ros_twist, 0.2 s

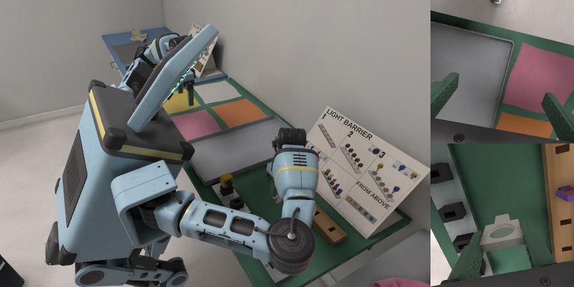R 472 -273 148, -1 -1 -100, 100 -1 -1, 47. L 346 236 284, 1 0 -100, 1 100 0, 110. Base. Camera 4 -721 830, 35 70 -62, 89 -45 0

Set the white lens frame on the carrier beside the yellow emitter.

right_twist: {linear: {x: -0.066, y: 0.135, z: 0.000}, angular: {x: 0.00, y: 0.00, z: 0.00}}
right_gripper: {position: 0.042}
left_twist: {linear: {x: 0.000, y: 0.000, z: 0.000}, angular: {x: 0.00, y: 0.00, z: 0.00}}
left_gripper: {position: 0.110}
cmd_vel: {linear: {x: 0.000, y: 0.000}, angular: {z: 0.00}}
